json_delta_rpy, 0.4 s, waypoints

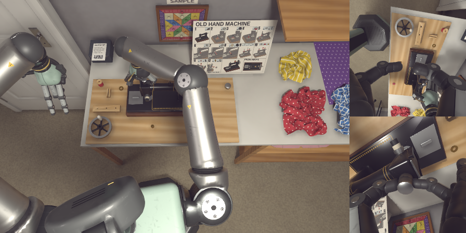R 635 -83 224, -3 -3 -100, 54 84 -4, 17, tips 0 -21 129, 23 85 142, 0 14 129, -23 85 142. L 544 197 438, -1 1 -100, 100 -9 -1, 16, tips 0 17 129, 23 -103 129, 0 -16 130, -23 -102 129. Base. Camera 88 -142 1199, 34 -5 -94, -17 -99 -1

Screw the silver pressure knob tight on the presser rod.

{"right": {"position": {"x": 1.1, "y": -1.3, "z": -1.0}, "rotation": {"roll": -0.8, "pitch": -1.5, "yaw": -48.4}, "grip": 0.02, "thumb": {"thumb_x": 0.0, "thumb_y": 6.9, "thumb_z": -3.4}, "index": {"index_x": 0.0, "index_y": -4.0, "index_z": 1.7}, "middle": {"middle_x": 0.0, "middle_y": -8.3, "middle_z": -3.9}, "ring": {"ring_x": 0.0, "ring_y": -4.0, "ring_z": 2.0}}, "left": {"position": {"x": 0.2, "y": 0.3, "z": 0.1}, "grip": 0.13, "thumb": {"thumb_x": 0.0, "thumb_y": 0.3, "thumb_z": 0.0}, "index": {"index_x": 0.0, "index_y": 0.9, "index_z": 0.1}, "middle": {"middle_x": 0.0, "middle_y": -0.8, "middle_z": 0.0}, "ring": {"ring_x": 0.0, "ring_y": 0.1, "ring_z": 0.1}}, "base": {"forward": 0.0, "left": 0.2, "turn_left": 0.0}}
